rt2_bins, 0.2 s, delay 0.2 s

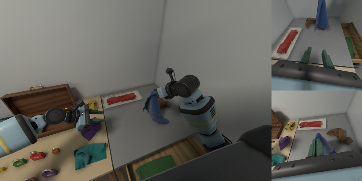R 496 -269 1098, 73 20 -65, 26 -97 -1, 2. L 495 51 1000, 20 -81 -55, -96 -5 -26, 36. Base. Head -17 37. Camera 92 -26 1457, 76 -24 -60, -30 -96 0

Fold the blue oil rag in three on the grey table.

0 137 145 144 129 121 128 248 128 128 128 128 128 128 172 128 128 128 128 128
